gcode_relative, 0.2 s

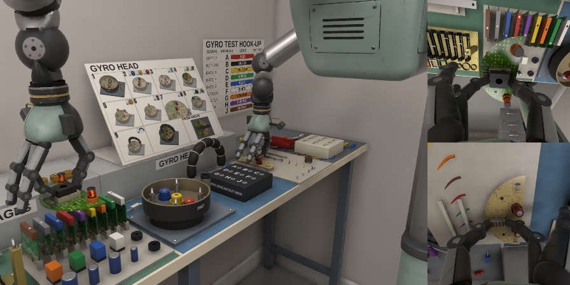R 483 -375 41, -1 0 -100, 5 100 0, 22, tips 0 -22 144, 23 100 131, 0 17 146, -23 101 130. L 432 371 183, -1 -1 -100, -2 -100 1, 28, tips 0 24 145, 23 -77 145, 0 -22 145, -23 -80 145. Base. Camera -134 651 427, 60 -75 -28, -78 -63 0

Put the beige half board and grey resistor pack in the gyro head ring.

T1 G91 G1 X-0.2 Y0.0 Z2.0 A0.0 B0.0 C0.0 S5.7
T1 M100 (thumb) 0.0 3.4 -1.2
T1 M100 (index) 0.0 -3.6 3.2
T1 M100 (middle) 0.0 -4.9 -2.3
T1 M100 (ring) 0.0 -3.8 2.6
T2 G91 G1 X0.0 Y0.0 Z0.0 A0.0 B0.0 C0.0 S12.6
